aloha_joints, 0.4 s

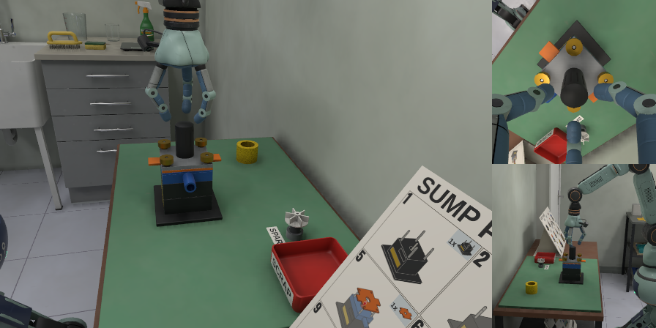R joints -6 4 110 -1 55 -9, 398 41 217, 0 0 -100, 97 26 0, 51, tips 0 -33 147, 29 16 146, -29 17 147. Torso joints 235. Base. Camera 331 -611 435, 26 86 -45, 96 -26 6
[-0.101, 0.076, 1.928, -0.015, 0.968, -0.155, 0.36, 0.000, -0.033, 0.147, 0.029, 0.016, 0.146, -0.029, 0.017, 0.147, 0.235, 0.000, 0.000, 0.000]

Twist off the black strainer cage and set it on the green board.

[-0.100, 0.129, 1.979, -0.018, 0.866, -0.154, 0.26, 0.000, -0.026, 0.147, 0.023, 0.013, 0.146, -0.023, 0.014, 0.146, 0.235, 0.000, 0.000, 0.000]
